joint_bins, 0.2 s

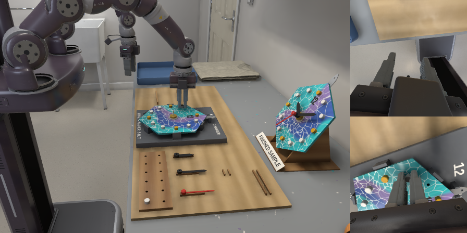R joints -22 49 22 66 1 43 119, 517 -2 73, 0 1 -100, 99 -14 0, 11. L joints 14 5 36 121 -1 18 -30, 315 252 130, 0 0 -100, -29 -96 0, 51. Torso joints 722. Base. Camera 379 -992 530, 10 88 -46, 99 -11 0

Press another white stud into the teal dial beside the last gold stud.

128 129 128 127 128 128 128 0 128 128 128 128 128 128 128 137 128 128 128 128
